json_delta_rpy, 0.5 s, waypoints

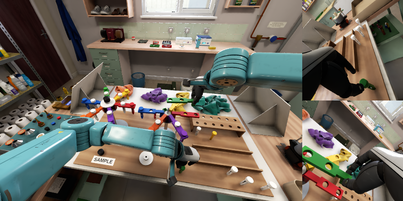R 511 -123 328, 4 1 -100, 100 -7 4, 2, tips 19 35 124, 23 59 126, 7 45 63. L 328 -104 121, 0 0 -100, -37 93 0, 17, tips 15 -24 124, 16 -69 125, 6 -43 74. Base. Head 8 41. Camera 133 12 630, 75 10 -65, 14 -99 0

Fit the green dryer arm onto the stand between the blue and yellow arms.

{"right": {"position": {"x": 12.3, "y": 54.7, "z": 5.4}, "rotation": {"roll": 1.3, "pitch": -0.3, "yaw": -21.8}, "grip": 0.00, "thumb": {"thumb_x": 5.2, "thumb_y": 22.0, "thumb_z": -9.0}, "index": {"index_x": -3.2, "index_y": -22.1, "index_z": -9.5}, "middle": {"middle_x": 0.0, "middle_y": 0.0, "middle_z": -0.1}}, "left": {"position": {"x": 3.3, "y": 2.1, "z": -16.1}, "rotation": {"roll": -0.5, "pitch": 0.0, "yaw": 0.7}, "thumb": {"thumb_x": 0.2, "thumb_y": -0.3, "thumb_z": 0.0}, "index": {"index_x": 0.0, "index_y": 0.2, "index_z": 0.0}, "middle": {"middle_x": 0.0, "middle_y": -0.1, "middle_z": 0.2}}, "base": {"forward": -0.1, "left": -0.1, "turn_left": 0.0}}
